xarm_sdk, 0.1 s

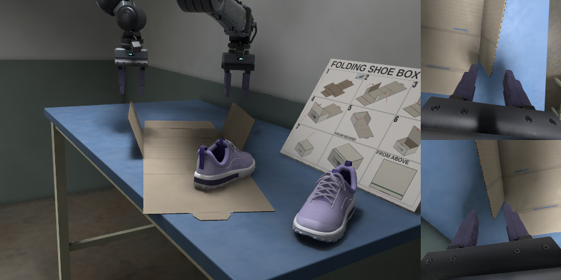R 188 104 139, 0 -1 -100, -100 -9 0, 46. L -132 77 139, 0 0 -100, -100 -8 0, 46. Base. Camera 30 -1165 328, 7 96 -26, 100 -5 5
right.set_servo_cartesian([188.1, 104.4, 138.7, 179.8, -0.3, -84.7])
right.set_gripper_position(414)
left.set_servo_cartesian([-131.6, 76.9, 138.9, -179.8, -0.1, -85.3])
left.set_gripper_position(416)
base.move(0.0, 0.0, 0.0)

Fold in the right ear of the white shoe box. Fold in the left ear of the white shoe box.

right.set_servo_cartesian([188.3, 109.8, 139.2, 179.7, -0.2, -84.7])
left.set_servo_cartesian([-132.7, 81.2, 139.5, -180.0, 0.0, -85.3])
base.move(-0.2, -0.1, 0.0)
